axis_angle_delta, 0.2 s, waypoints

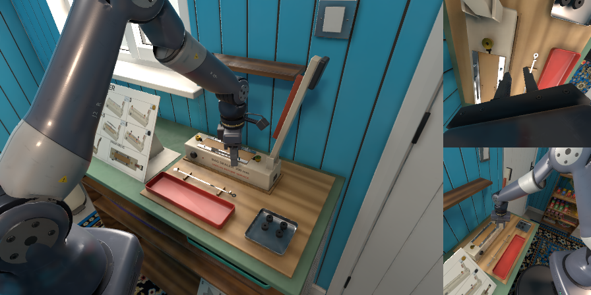R 434 -317 118, 0 0 -100, -100 9 0, 28. Base. Camera -168 -311 600, 81 4 -59, 1 -100 -6

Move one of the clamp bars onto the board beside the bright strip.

position: 4.3 2.5 1.3; rotation: 0.00 0.00 -1.00 17.0
